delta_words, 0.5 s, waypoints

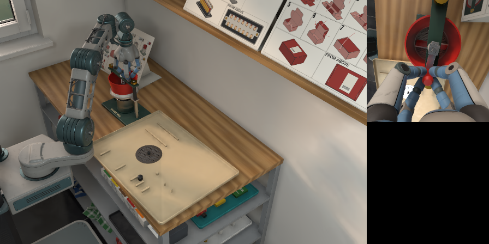R -247 1015 1604, -2 100 4, 100 2 2, 15, tips 0 -17 157, 17 0 156, 0 18 157, -18 0 157. Base. Camera 1263, 0 63 78, 100 -1 0

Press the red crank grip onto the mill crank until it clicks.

R down 11 away 1 close 15t500516492i477500487m500475486r525500486
